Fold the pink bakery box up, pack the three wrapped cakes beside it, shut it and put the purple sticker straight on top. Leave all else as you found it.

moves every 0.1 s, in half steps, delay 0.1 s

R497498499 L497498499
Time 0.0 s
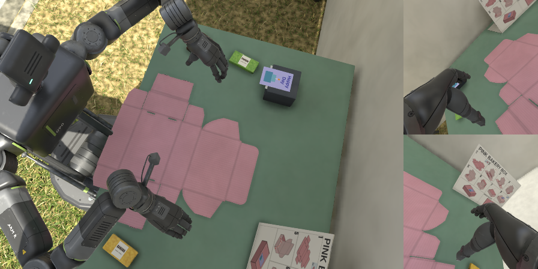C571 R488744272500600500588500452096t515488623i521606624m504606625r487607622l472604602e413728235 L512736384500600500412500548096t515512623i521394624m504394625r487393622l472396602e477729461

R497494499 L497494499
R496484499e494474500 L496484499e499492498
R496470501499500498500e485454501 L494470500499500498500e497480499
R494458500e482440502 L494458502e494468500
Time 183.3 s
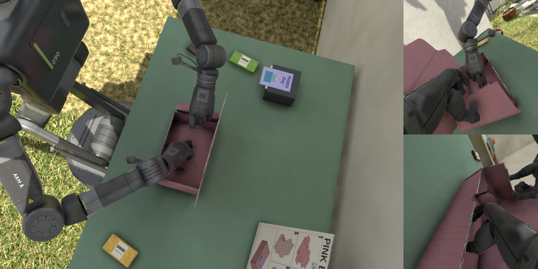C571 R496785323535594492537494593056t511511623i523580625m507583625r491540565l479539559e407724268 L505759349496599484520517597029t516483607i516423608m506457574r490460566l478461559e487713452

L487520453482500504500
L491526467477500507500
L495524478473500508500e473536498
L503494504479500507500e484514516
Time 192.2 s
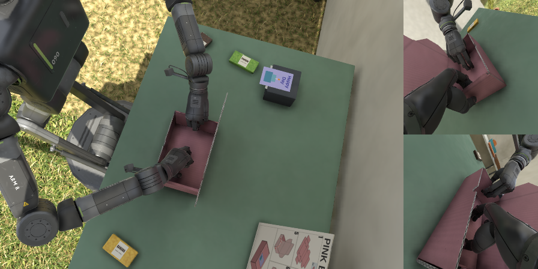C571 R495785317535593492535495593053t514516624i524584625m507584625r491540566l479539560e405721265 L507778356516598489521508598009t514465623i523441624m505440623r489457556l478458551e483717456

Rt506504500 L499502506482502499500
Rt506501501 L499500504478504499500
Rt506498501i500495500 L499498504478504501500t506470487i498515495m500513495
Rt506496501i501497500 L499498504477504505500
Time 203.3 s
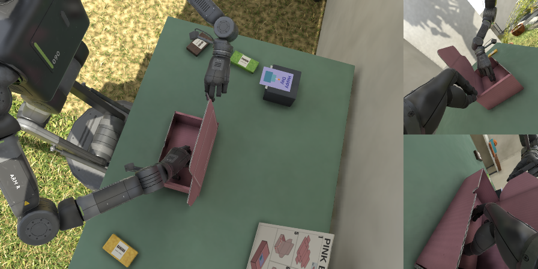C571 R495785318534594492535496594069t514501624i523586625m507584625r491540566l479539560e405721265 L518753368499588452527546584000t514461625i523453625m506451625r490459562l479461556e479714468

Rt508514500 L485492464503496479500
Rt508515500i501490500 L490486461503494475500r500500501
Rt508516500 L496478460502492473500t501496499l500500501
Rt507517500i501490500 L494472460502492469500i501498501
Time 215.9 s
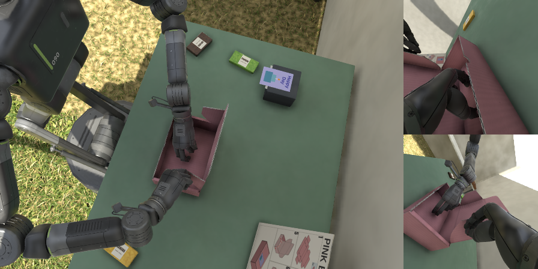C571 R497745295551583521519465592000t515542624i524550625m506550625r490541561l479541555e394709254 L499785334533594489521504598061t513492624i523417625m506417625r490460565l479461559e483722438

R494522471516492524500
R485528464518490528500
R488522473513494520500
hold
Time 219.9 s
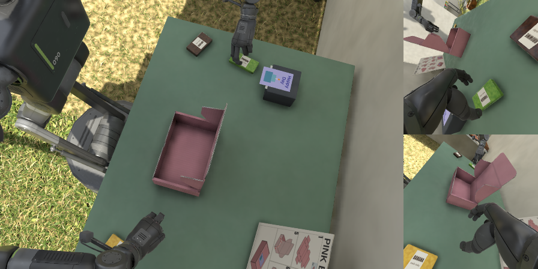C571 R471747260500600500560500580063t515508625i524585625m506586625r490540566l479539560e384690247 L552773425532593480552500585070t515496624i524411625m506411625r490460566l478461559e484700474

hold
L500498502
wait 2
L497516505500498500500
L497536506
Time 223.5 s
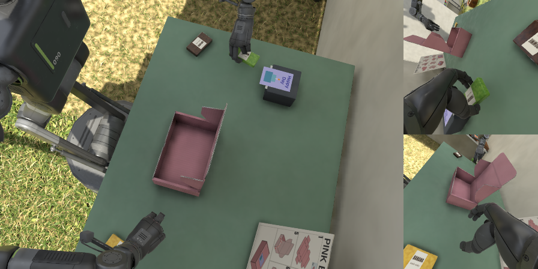C571 R471747260500600500560500580063t515508625i524585625m506586625r490540566l479539560e384690247 L549768423533593482549499587048t515485624i524423625m506422625r490459559l478459554e482697480

L448392463498496500500e478452544
L446394463498496500500i500504500m500503500e479454537
L448394463498496500500e484458529
L448394463
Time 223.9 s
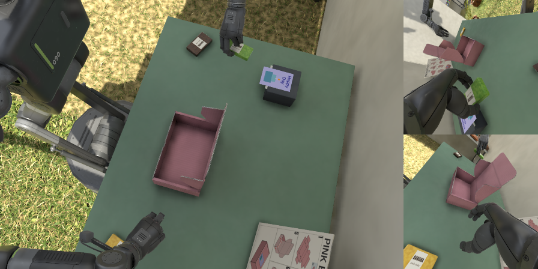C571 R471747260500600500560500580063t515508625i524585625m506586625r490540566l479539560e384690247 L538746416534592483546499589047t515485624i524423625m506423625r490459559l478459554e476686490

L446396463500496502500
L448404459
L447414451500496500500t501494500m500503499
L447428443498496500500
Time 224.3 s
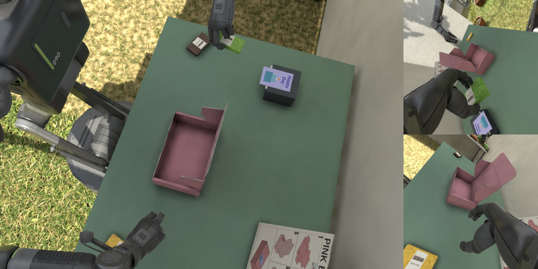C571 R471747260500600500560500580063t515508625i524585625m506586625r490540566l479539560e384690247 L527724407534593484544499590046t515485624i524424625m507423625r490459559l478459554e474679494

L446442433498496502500
L445458423500496502500e534484467
L443470413500496500500e541488458
L444482403498496500500e547492447
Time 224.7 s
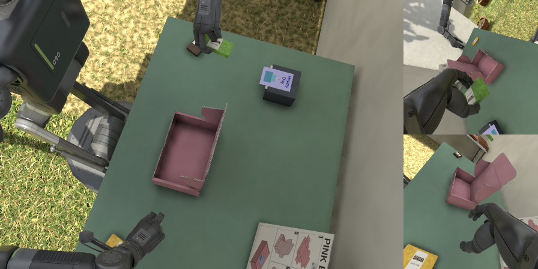C571 R471747260500600500560500580063t515508625i524585625m506586625r490540566l479539560e384690247 L515711393534593485541499591045t515484624i524424625m507424625r490459559l478459554e479676490

L441494397498496500500e553498432
L443498397500496500500e555496419
L443502397500496500500e554498410
L450510400498496500500e547502404
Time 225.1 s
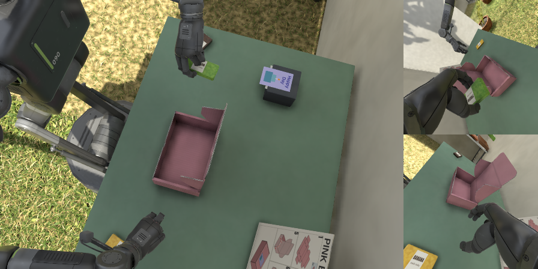C571 R471747260500600500560500580063t515508625i524585625m506586625r490540566l479539560e384690247 L503710371535593486538499592045t515484624i524424625m507424625r490459559l478459554e490674475

L454522405498496500500
L466538414498494500500
L472552419
L481566426498496500500
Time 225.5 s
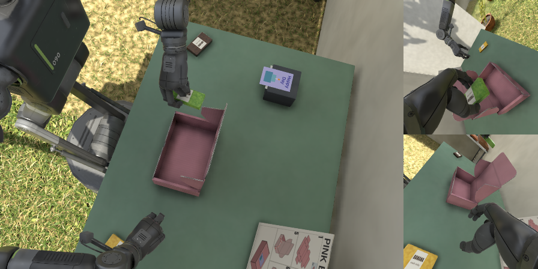C571 R471747259500600500560500580063t515508625i524585625m506586625r490540566l479539560e384690247 L494715350535593487535499594045t515484624i524424625m507424625r490459559l478459554e499676455

L490578431500496500500
L497590436500496498500
L501598437498496498500
L504602441498496500500
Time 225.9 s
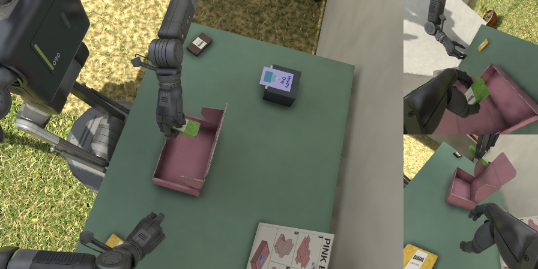C571 R471747259500600500560500580063t515508625i524585625m506586625r490540566l479539560e384690247 L491731334535593489532499595045t515484624i524424625m507424625r490459559l478459554e500687438

L504602443498496500500e481556440
L504604441500496498500t499495500
L504594445500496498500
L503560467
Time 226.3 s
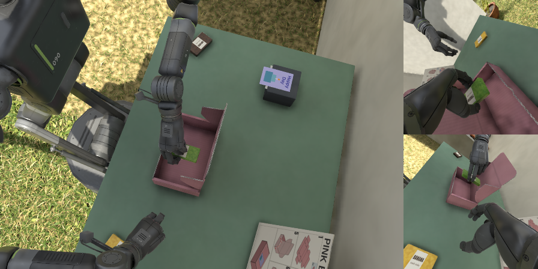C571 R471747260500600500559500580063t515508625i524585625m506586625r490540566l479539560e384690247 L492753320536593489529500596045t515484624i524424625m507424625r490459559l478459554e496699425

L503522492
hold
hold
hold
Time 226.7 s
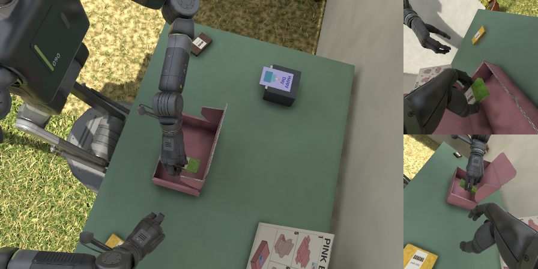C571 R471747259500600500559500580063t515508625i524585625m506586625r490540566l479539560e384690247 L493761315536593490529499596045t515484625i524424625m507424625r490459559l478459554e494704420

hold
L498530500498498500500
L496564499
L496578501
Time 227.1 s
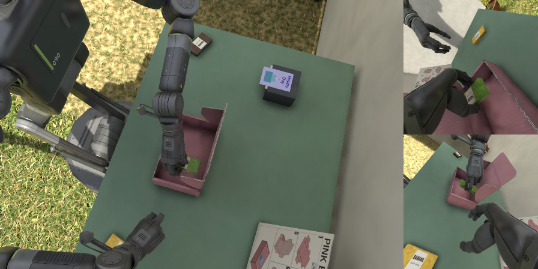C571 R471747259500600500560500580063t515508625i524585625m506586625r490540566l479539560e384690247 L493763315536593489528500596045t514484625i524424625m507424625r490459559l478459554e493705420

L498572502500500500500
L498558502
L498542502
L498526502
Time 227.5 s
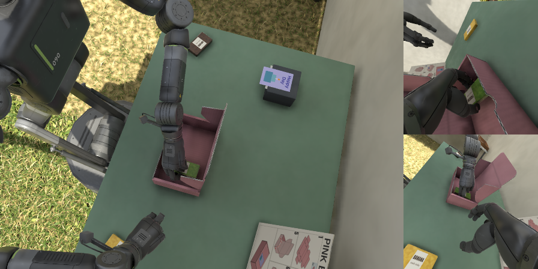C571 R471747259500600500560500580063t515508625i524585625m506586625r490540566l479539560e384690247 L492779315536593490528500596045t514484625i524424625m507424625r490459559l478459554e488713418

L498518502
L498508502
hold
Lt501495499i499503500m500502500
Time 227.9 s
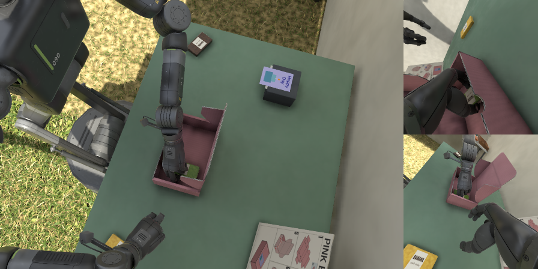C571 R471747259500600500560500580063t515508625i524585625m506586625r490540566l479539560e384690247 L492784315536593490528500596045t514484625i524424625m507424625r490459559l478459554e487715418

hold
hold
R462518489495500491500t500496500i500504500m500503500 L500500502t500498500i500502500m500501500
R424540476488498484500 L500502502t499500500i501500500m500500499
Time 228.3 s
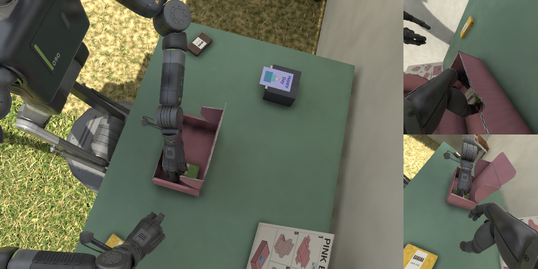C571 R471747259500600500560500580063t515508625i524585625m506586625r490540566l479539560e384690247 L492784315536593489528500596044t515483624i523424625m507424625r490459559l478459554e487715418

R401542470485498480500 Lt500501500i500499500m500499500
R401540472485498478500 Lt500501500i500498500m500498500
R414550476485498478500 Lt500502500i500497500m500497500
R428564480485498480500 L500496502t500503500i500497500m500497500
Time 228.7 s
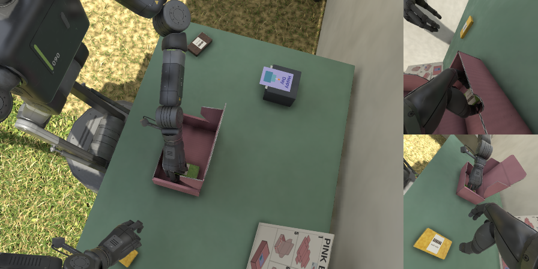C571 R454756253514598490559499581070t515504625i524589625m506589625r490540566l479539560e367674247 L492784315536593489528500596047t515485624i523423625m507423625r490459559l478459554e486715417

R451574485485498480500 L500486502t500505500i500494500m500495500r500500502l500500502
R470572490485498480500 L502466502500498502500t500503500l500501504
R488544498 L502432502501496504500i500497500e523464503
R496514501495500497500 L501402504501492508500r500500502l501501503
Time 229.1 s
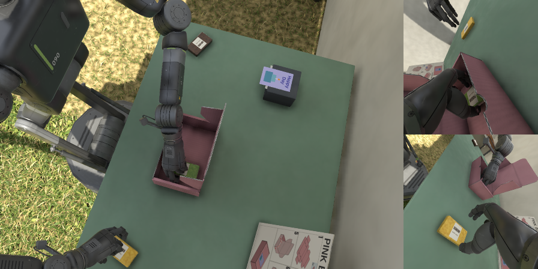C571 R443771249529594480558499582070t515504625i524589625m506589625r490540566l479539560e364670247 L492781315536593490527500596057t514489625i524418625m507418625r490459560l478460556e487714418

L497402525504490512500l501501502
R501496504 L493422549504490512500r500500502
L491448580502490512500r500500502
L486468603502488512500
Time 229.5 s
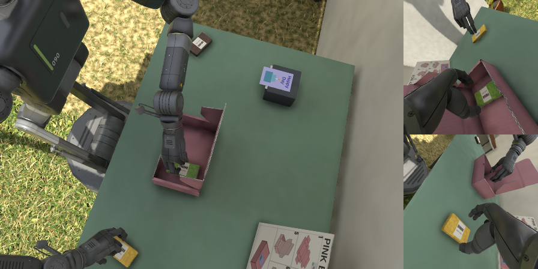C571 R442773249530593478558500582070t515504625i524589625m506589625r490540566l479539560e365670247 L491763320530595493521500598058t514490624i524417625m507417625r490459563l479461559e493705424

L485480611504488512500r500500502
L486482615504490512500e498482603
L492482612502490512500e492474604
L501480609502490512500r500501501
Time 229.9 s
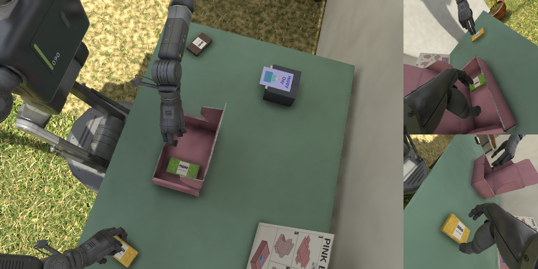C571 R442773249530593479558500582070t515504625i524589625m506589625r490540566l479539560e365670247 L488757343522597497513500599058t514490624i524417625m507417625r490459565l479461559e494703445

L515480605502490512500
L529482603502490512500
L543480603502490512500
L552480598502490512500
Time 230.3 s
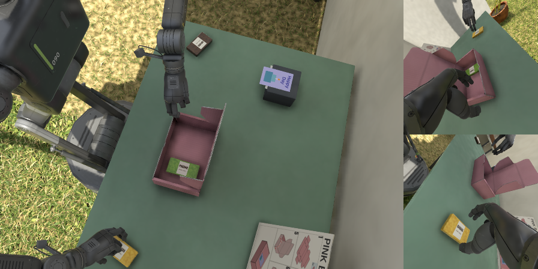C571 R442773249530593479558500582070t515504625i524589625m506589625r490540566l479539560e365670247 L490753366514599499505501600058t514490624i524417625m507417625r490460566l479461559e489696468

L560480597500490512500
L568480595500490512500
L570480595500490512500
L563482588502490512500
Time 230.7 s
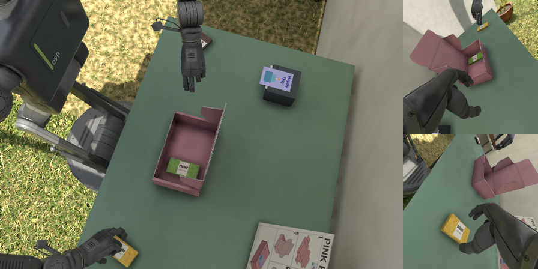C571 R442773249530593479558500582070t515504625i524589625m506589625r490540566l479539560e365671247 L503749386506600499498501600058t514490624i524417625m507417625r490460566l479461559e481687485

L540488555501494508500
L515496520
hold
hold
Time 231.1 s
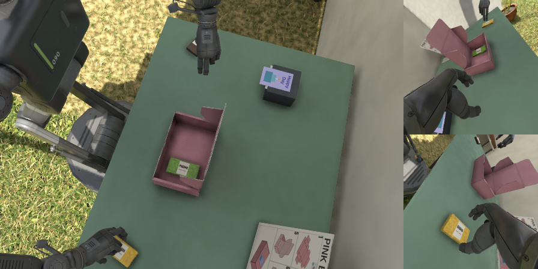C571 R442773249530593478558500582070t515504625i524589625m506589625r490540566l479539560e365671247 L511746399500600500493500600058t514490624i524417625m507417625r490460566l479461559e477684490

hold
hold
hold
L502500500
hold
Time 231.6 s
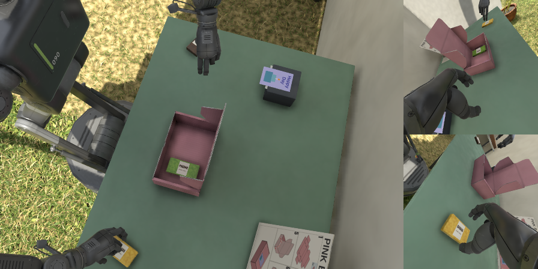C571 R442773249530593479558500582070t515504625i524589625m506589625r490540566l479539560e365671247 L511747398500600500493500600058t514490624i524417625m507417625r490460566l479461559e477684490

hold
hold
R502518502
R502538502500498500500
R502544502
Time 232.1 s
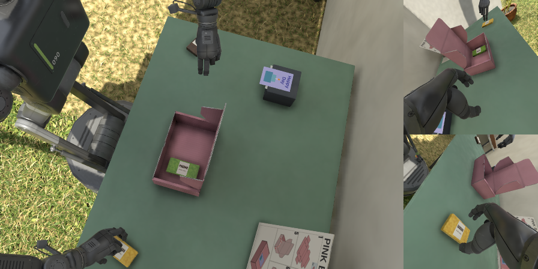C571 R442774249530593478558500582070t515504625i524589625m506589625r490540566l479539560e365672247 L511747398500600500493500600058t514490624i524417625m507417625r490460566l479461559e477684490

R500540500
R500534500
R500526502
R500514502
